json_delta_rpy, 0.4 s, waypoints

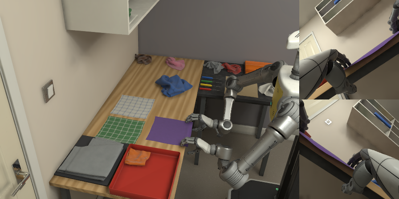R 579 -129 -21, 83 1 -56, 56 0 83, 64, tips 12 11 134, 25 91 136, 7 91 136, -11 92 132. L 575 99 -21, 83 1 -56, -56 0 -83, 64, tips 12 -11 134, 25 -91 135, 7 -91 135, -11 -92 132. Base. Camera 438 1518 1195, 21 -82 -53, -97 -25 0

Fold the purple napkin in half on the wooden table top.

{"right": {"position": {"x": -7.7, "y": -0.6, "z": 0.0}, "thumb": {"thumb_x": -0.2, "thumb_y": -0.2, "thumb_z": 0.0}, "index": {"index_x": 0.0, "index_y": 0.1, "index_z": 0.0}, "middle": {"middle_x": 0.0, "middle_y": -0.2, "middle_z": 0.0}, "ring": {"ring_x": 0.0, "ring_y": 0.3, "ring_z": 0.0}}, "left": {"position": {"x": -7.3, "y": -0.1, "z": -0.2}, "thumb": {"thumb_x": -0.4, "thumb_y": 0.2, "thumb_z": 0.0}, "index": {"index_x": 0.0, "index_y": -0.1, "index_z": 0.0}, "middle": {"middle_x": 0.2, "middle_y": 0.3, "middle_z": -0.1}, "ring": {"ring_x": 0.0, "ring_y": 0.1, "ring_z": 0.0}}}
